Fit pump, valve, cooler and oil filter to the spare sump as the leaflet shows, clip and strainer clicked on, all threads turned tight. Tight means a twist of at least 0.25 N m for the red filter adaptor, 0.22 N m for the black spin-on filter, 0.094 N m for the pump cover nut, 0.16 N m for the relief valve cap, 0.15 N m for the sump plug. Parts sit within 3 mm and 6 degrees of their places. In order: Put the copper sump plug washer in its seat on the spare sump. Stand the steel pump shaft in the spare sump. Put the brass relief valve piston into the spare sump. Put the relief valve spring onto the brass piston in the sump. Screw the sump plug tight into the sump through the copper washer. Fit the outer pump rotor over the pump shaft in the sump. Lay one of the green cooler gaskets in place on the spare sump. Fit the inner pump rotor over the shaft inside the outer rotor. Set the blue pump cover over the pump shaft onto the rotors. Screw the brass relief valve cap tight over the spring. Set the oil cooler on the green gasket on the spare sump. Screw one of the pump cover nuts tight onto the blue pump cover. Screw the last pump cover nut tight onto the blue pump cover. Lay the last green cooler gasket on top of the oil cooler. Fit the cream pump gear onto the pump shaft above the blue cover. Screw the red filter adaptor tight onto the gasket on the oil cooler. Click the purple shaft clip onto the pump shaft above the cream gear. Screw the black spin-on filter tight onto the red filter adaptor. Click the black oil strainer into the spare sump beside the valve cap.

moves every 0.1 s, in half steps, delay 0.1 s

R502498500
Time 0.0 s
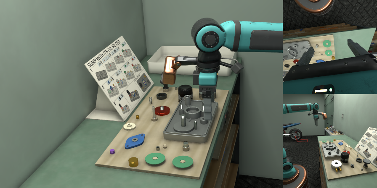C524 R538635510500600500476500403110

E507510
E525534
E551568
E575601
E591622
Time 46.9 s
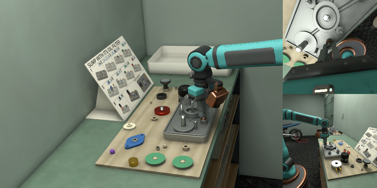C524 R544679583500600500583500556016

hold
R501500498500544500500
R503500499500590500500
R503502499500630500500
R503502499500646500500
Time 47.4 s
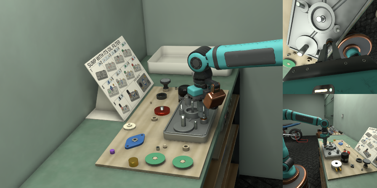C524 R544679583500600500591500542016

R502502499500652500500
R502502500500654500500
R502502500500656500500
R502502499500656500500
R502502499500656500500
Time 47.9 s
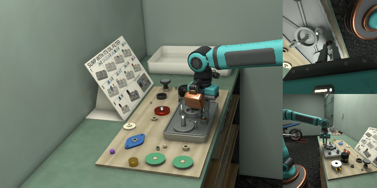C524 R544679583500600500579500439016

R501502499500656500500
R501502498500656500500
R501502498500654500500
R500502498500654500500
R502502498500654500500
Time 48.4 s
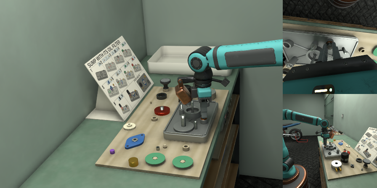C524 R544679583500600500489500401016

R502502498500656500500
R501502497500656500500
R500502497500656500500
R500502497500656500500
R501502498500656500500
